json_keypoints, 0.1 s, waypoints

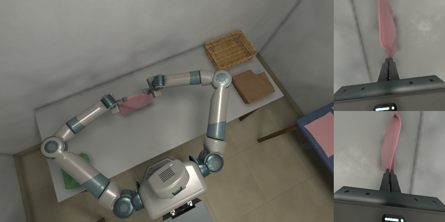R 660 -124 297, 30 21 -93, 95 -3 30, 3. L 660 113 298, 30 -7 -95, -95 -1 -30, 3. Base. Camera 105 32 1519, 29 -16 -94, -42 -91 3
{"right": {"points": [624.4, -148.5, 409.0, 648.8, -123.2, 293.7, 670.8, -123.8, 300.5]}, "left": {"points": [624.1, 121.3, 412.3, 648.7, 113.3, 294.6, 671.0, 113.5, 301.5]}, "base": [0.0, 0.0, 0.000]}

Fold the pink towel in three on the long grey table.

{"right": {"points": [568.9, -149.5, 357.5, 596.5, -120.2, 244.0, 615.5, -120.8, 250.3]}, "left": {"points": [568.1, 128.6, 361.2, 596.6, 116.3, 244.9, 615.6, 116.6, 251.2]}, "base": [0.0, 0.3, 0.000]}
